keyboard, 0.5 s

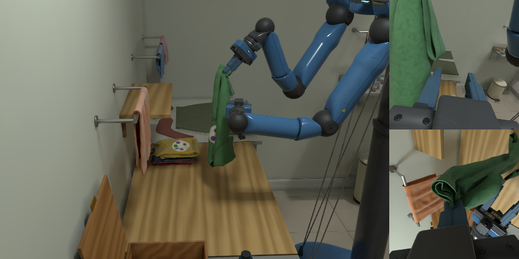R 126 382 1532, -66 72 -24, 67 70 25, 5. L 175 513 1514, 14 4 99, 99 0 -14, 42. Base. Camera 901, 0 38 92, 100 1 0

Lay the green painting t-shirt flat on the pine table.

R> x3 L> a33 r2
